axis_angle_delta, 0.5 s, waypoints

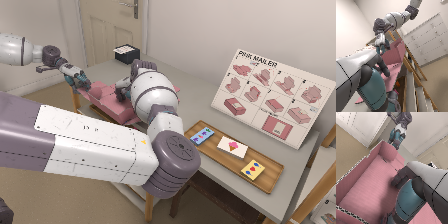R 710 -10 23, 17 1 -99, 8 100 2, 87, tips 20 4 153, 29 111 155, 5 111 155. L 641 238 -7, 12 -51 -85, -20 83 -52, 28, tips 24 -25 134, 25 -91 135, 9 -54 93. Base. Camera 135 -665 641, 64 47 -60, 64 -76 9

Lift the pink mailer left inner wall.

right position: 0.0 -0.2 -1.4; rotation: -0.66 0.62 0.42 0.4; gripper: 8.6; thumb: 0.1 0.2 0.1; index: 0.1 0.0 0.0; middle: 0.0 0.0 0.0
left position: 1.3 -2.2 6.5; rotation: -0.27 -0.10 -0.96 2.9; gripper: 2.8; thumb: 0.0 0.0 0.0; index: 0.0 0.0 0.0; middle: 0.0 0.0 0.0
base: 0.0 0.0 0.0
